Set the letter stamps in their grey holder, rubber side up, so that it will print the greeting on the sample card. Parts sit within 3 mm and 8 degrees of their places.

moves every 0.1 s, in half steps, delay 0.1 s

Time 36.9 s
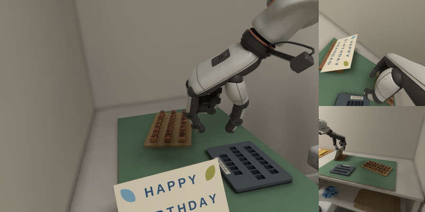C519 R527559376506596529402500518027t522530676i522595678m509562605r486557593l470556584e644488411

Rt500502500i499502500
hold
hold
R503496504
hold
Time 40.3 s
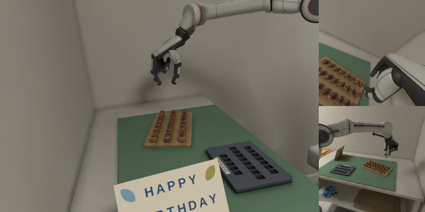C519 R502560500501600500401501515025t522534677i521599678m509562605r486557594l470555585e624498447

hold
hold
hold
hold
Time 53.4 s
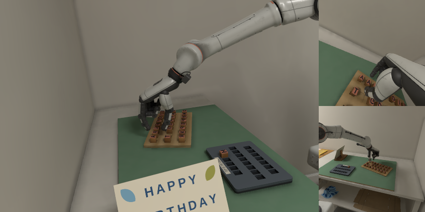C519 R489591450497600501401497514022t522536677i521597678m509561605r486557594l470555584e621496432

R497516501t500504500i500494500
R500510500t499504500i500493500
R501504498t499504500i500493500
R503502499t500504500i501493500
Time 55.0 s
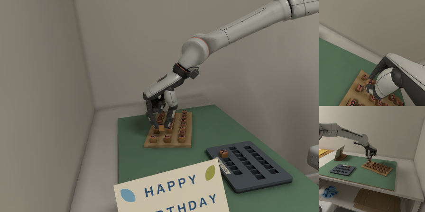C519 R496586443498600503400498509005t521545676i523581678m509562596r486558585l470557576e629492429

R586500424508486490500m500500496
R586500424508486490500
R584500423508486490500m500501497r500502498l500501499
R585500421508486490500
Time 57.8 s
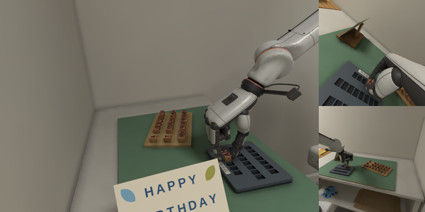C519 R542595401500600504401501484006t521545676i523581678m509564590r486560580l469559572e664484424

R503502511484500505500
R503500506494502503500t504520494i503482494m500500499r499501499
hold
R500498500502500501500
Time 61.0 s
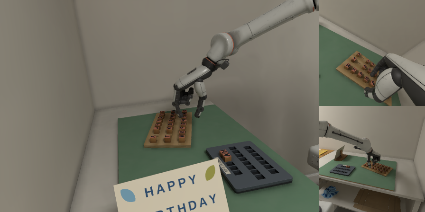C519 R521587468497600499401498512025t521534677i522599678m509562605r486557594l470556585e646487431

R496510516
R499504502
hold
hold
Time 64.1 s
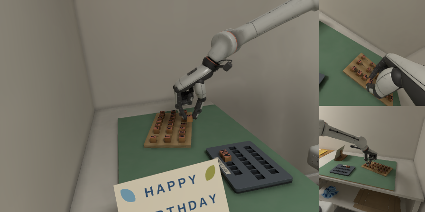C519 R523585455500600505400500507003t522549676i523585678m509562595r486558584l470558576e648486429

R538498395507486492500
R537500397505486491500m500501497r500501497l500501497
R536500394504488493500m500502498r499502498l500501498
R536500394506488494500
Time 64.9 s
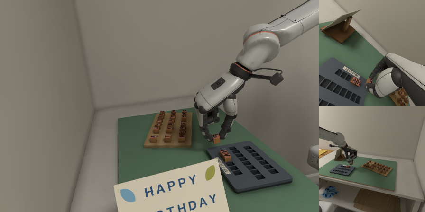C519 R538585411506598517401508490004t522549676i523585678m509564589r486560579l469559572e662484423

R530510418505490496500
R518512446500494496500
R510512474497496496500
hold
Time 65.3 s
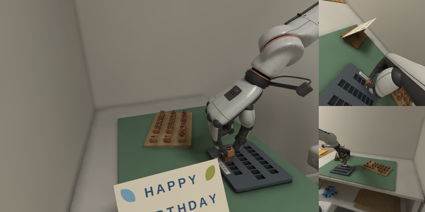C519 R543587396507598521402511484005t522549676i523585678m509564589r486561579l469559572e663484423

R500502500498500499500
hold
hold
hold
R502498501
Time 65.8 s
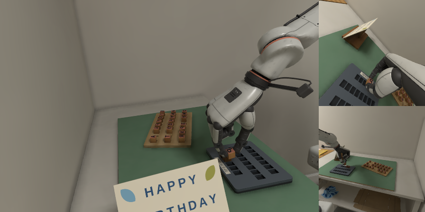C519 R543588395508598520402511483005t522549676i523585678m509564589r486561579l469559572e662484423

hold
R501498503
hold
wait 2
R503512502500500504500
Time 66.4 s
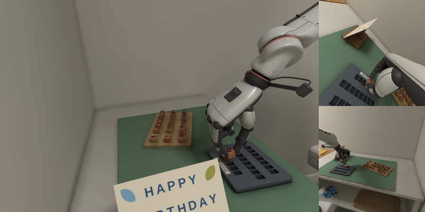C519 R543588396508598520402511483005t522549676i523585678m509564589r486561579l469559572e662484423

R506522501501502507500
R506524501502502505500
R502516501
R499512502
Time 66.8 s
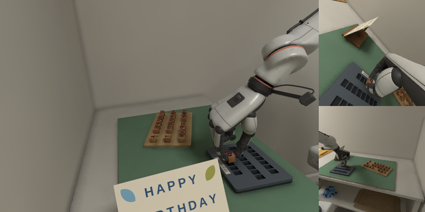C519 R544592396505598521402508484005t522549676i523585678m509564589r486561579l469559572e662484423

R500508500
R499506497t503518495
R496504495496500503500
R499502502484500507500
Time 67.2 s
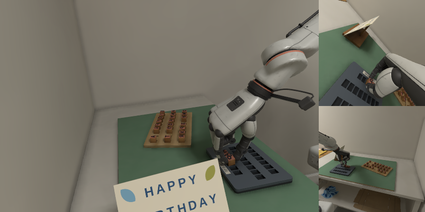C519 R543594395504598521402508484004t522549676i523585678m509564589r486561579l469559572e661485423

R505504512474500510500
R504502514474500510500
R503502511477500508500
R503500511478502506500
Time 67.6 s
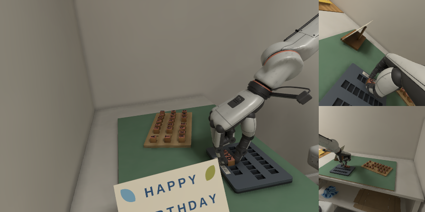C519 R543595396498600505401499483005t522548676i523585678m509564589r486561579l469559572e666484424

R503500511481502505500
R502500508491500504500
R503500504501500503500
hold
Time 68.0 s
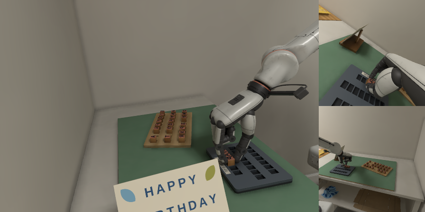C519 R544595397494600495401494484005t522549676i523585678m509564589r486561579l469559572e669485424

hold
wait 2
Rt502513496i501488496
R500500500t500504499i500497499
Rt500499500i500501500
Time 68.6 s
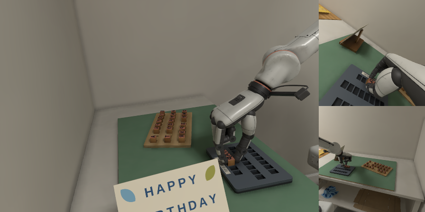C519 R544595397494600496401493484005t522549676i523585678m509564589r486561579l469559572e669485424

Rt500499500i500501500
R501496503t500498500i500501500
R502494501t500498500i500502500
R504482500t500493500i500506500m500500503r500499502l500499502
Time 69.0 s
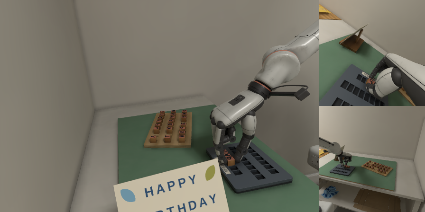C519 R544595397494600496401494484007t522547677i523587678m509564589r486561579l469559572e669485424

R505472503t500488500i499512500m500497506r500498506l501498505
R500474509500502500500i499509500m500498511r500498505l501496506
R492480518m500499505r500498509l501498507
R479478541501506498500t499498500m499500505r500499506
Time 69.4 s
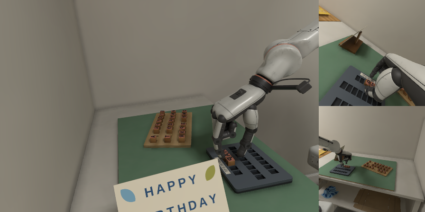C519 R544591398494600496401493485022t522536677i522597678m509562595r486559584l469557576e672485425

R469474565501510498500m499500503r500500505l500500504
R462480582501512498500m499501505r500500503
R458490589503514499500m500500503r500500503l500500502
R457498590503514499500i499500500m500500503l501500502
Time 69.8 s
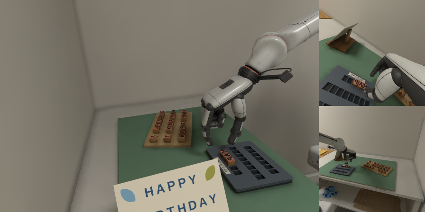C519 R538586410495600496401494491025t521534677i522599678m509562601r486558591l469556582e669485424

R457500590504514500500m500500503r500499502l501500502
R458500589504514500500m500500503
R454500591504514500500
R455500589504514500500
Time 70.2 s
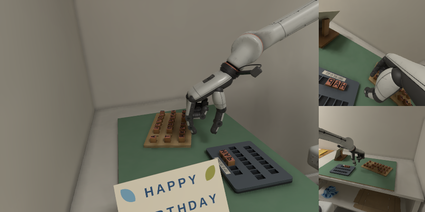C519 R530586427496600497400496500025t521534677i521599678m509562604r486557593l470556584e660485424

R458502589504514500500
R463508580503514499500
R469516565503512499500
R480516539
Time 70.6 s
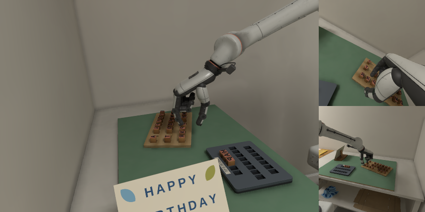C519 R520587448497600499401497511025t521534677i521599678m509562605r486557594l470556584e649486427

R491512520
R499506506
hold
hold
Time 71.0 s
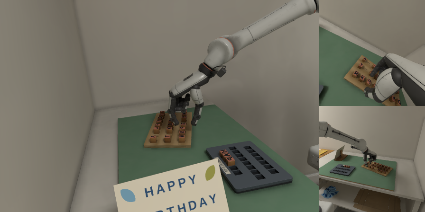C519 R517590454497600500401497514025t521534677i521599678m509562605r486557594l470556584e644487429

hold
hold
R493508505t500505500i500494500
R486518508
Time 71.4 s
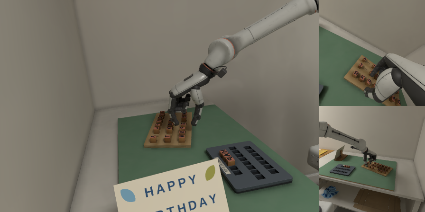C519 R517590454497600500401497514025t521534677i521599678m509562605r486557594l470556584e644487429

R486524508t500505500i500494500
R492524507t500504500i500494500
R498518503t500504500i500494500
R502512501t500504500i500494500
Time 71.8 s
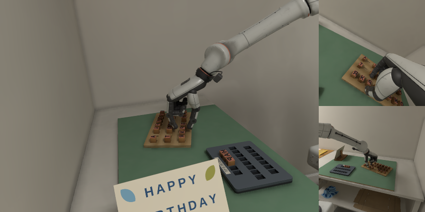C519 R514594455497600500401497513016t521539677i522593678m509562605r486557594l470556584e640488430

Rt500504500i501493500
R502502501t500504500i501494500
Rt500505500i501493500
Rt500501500i500498500
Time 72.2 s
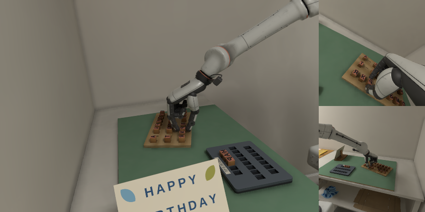C519 R514596456497600500401497514009t521544677i522586679m509562605r486557594l470556584e639488431

Rt500507498i501492497m500500498r500500499l500500499
R501498498t501514496i502485495m500499495r500500496l500500496
R501490498t502519494i503481493l501501496
R503478499m500500495r500500496l501501496
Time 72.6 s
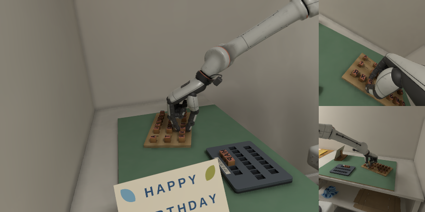C519 R514596456497600500401497514006t521545677i523583678m509562605r486557593l470556584e639488431

R507460492502498501500t502520494i503481493m500500495r500500496l501501497
R512450479503496499500r500500496l501501497
R524454449505494496500m500500496r500501496l500501497
R534472423506490494500m500500496r500501496l500501497
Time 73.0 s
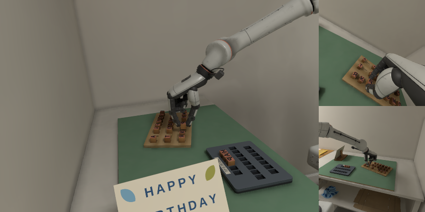C519 R515591454497600501401496513005t521546676i522582678m509562598r486557588l470557579e643487429

R544486405507488492500
R545496402507486492500m500500496r499501496l500501497
R548500394507484492500m500500496l500501497
R548500396507486492500
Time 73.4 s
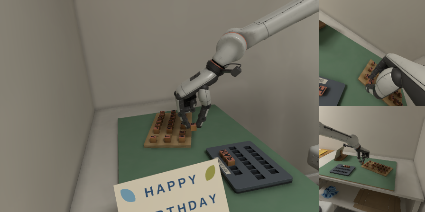C519 R523585435501600507400500504005t521546677i522582678m509562594r486558583l470558575e653485425

R547500398507486492500m500501497r500502498
R547500398507486492500
R547502398507486492500
R547502398507486492500
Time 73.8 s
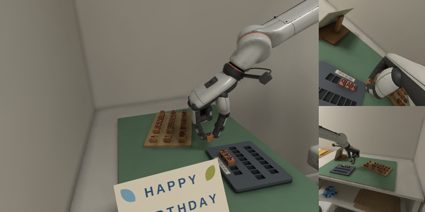C519 R533585414504599514400505494005t521546676i522582678m509563590r486560580l469559573e660485423

R544508405507486492500
R538512418504488493500
R526512446503492495500
R512510475
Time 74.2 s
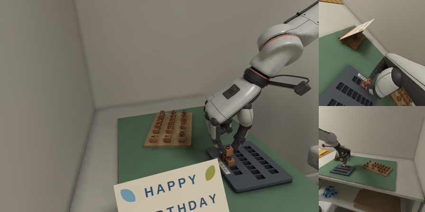C519 R541586396506598520401509486005t521546676i522582678m509563589r486560580l469559572e662484423

R505506491
hold
hold
R501500503498500499500
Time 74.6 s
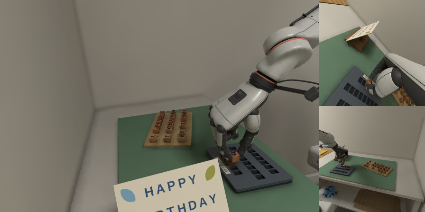C519 R544588391507597521402510484005t521546676i522582678m509563589r486560580l469559572e661485423

hold
hold
hold
R501510498499502502500
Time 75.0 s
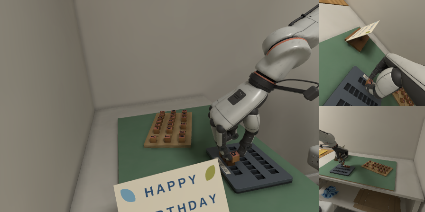C519 R544588391507598520402511483005t521546676i522582678m509563589r486560580l469559572e661485423

R502522497498504503500
R501524498
R502518501
R501512503
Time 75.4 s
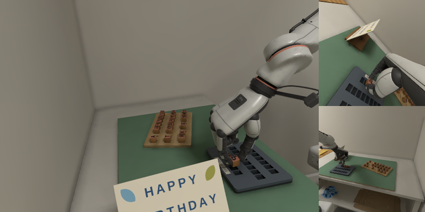C519 R544592390507598520402510485005t521546676i522582678m509563589r486560580l469559572e660485422

R500508500
R497504496
R497502494497500501500
R499502502485500506500
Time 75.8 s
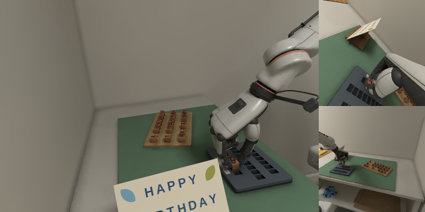C519 R543594390506598520402509485005t521546676i522582678m509563589r486560580l469559572e659485422

R503504511474500510500
R506504515471502511500
R504502514475502509500
R504502514477500508500
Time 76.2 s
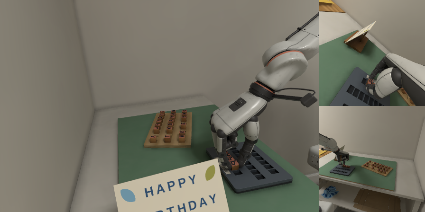C519 R544595390501600505401502485005t521546677i522582678m509563589r486560580l469559572e664484424

R503500511485500506500
hold
R502498501502500501500
hold
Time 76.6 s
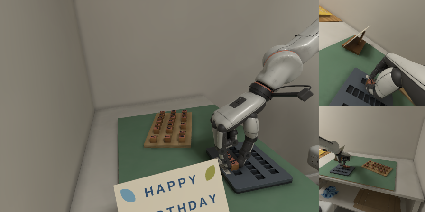C519 R544595391497600494401496485005t521546677i522582678m509563589r486560580l469559572e667485424

hold
R501500503t503519494i503483494m500501500r499501499
R502502501t501509498i501492498r500501500
Rt499500500i500501500m500499500r500499500
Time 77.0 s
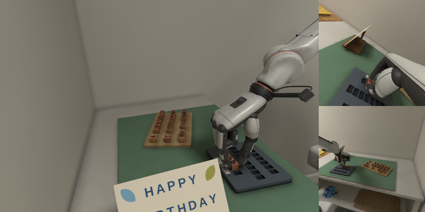C519 R544595391497600495401496485005t521546677i522582678m509563589r486560580l469559572e667485424

Rt500499500m500499500r500499500
R502498501t500498500i500501500
R502496501t500497500i500501500
R502494501t500497500i499503500
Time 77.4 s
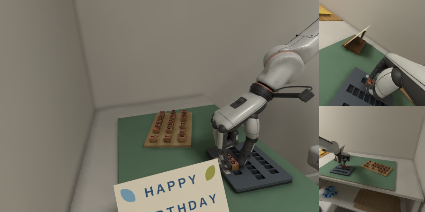C519 R544595391497600495401496485008t521545677i522584679m509563589r486559580l469559572e667485424

R503482502t500492500i499511499m500498504r500498503l500499502
R505472503t500490500i499514500m500499510r500498509l501497508
R497470510500502500500t500493500i499511500m500498510l500498505
R486478522500504500500m500500505l500499503
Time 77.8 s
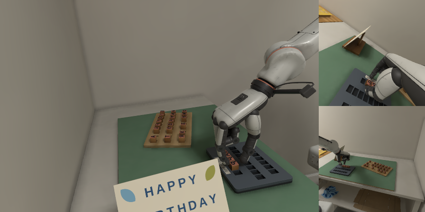C519 R545592391496600495401496485019t521537677i522594678m509561594r486558583l469558575e670485425

R464476544500506500500m499500503r500500503l501498504
R446474568503508499500m499500503r500500503
R435482580503510499500r500500503
R431492587502512501500m500500503r500500503l500500502
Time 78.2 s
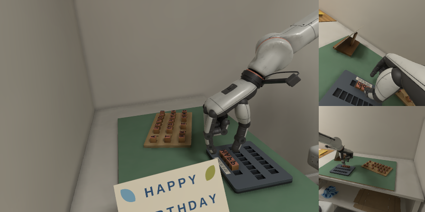C519 R539587398496600495401496488025t521533677i521599678m509561600r486557590l470555580e667484424

R430498589502512501500m500500503r500500503l500501502
R429500591503512502500m500501503
R431500587503512502500
R434500587503512502500m500502502
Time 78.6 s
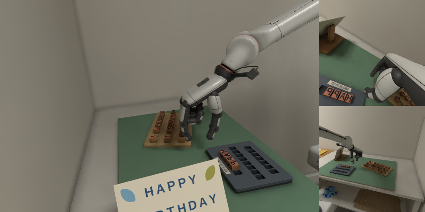C519 R523586419497600496400497497025t521533677i521599678m509560604r486557594l470555584e654485424

R431498587503512502500
R431498587505512503500m500501501
R431500587505512503500
R432500586503510502500
